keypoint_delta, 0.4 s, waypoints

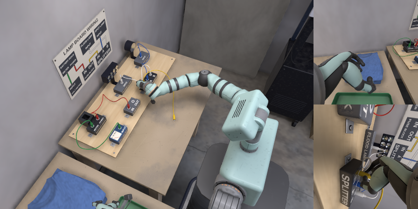R -78 1180 997, 21 58 78, -96 -3 28, 0, tips 12 31 90, 15 50 93, 5 38 53. L -196 1037 263, 1 83 56, 100 0 -2, 24, tips 14 -14 90, 13 -64 91, 5 -37 62. Base. Camera 2120, 0 82 58, 100 0 0

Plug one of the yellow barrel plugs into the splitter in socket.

R500502502522501492479500505t502484501i499514498m500500507 L499501501504500500495500500t500500500i500500500m500500500 B500500500
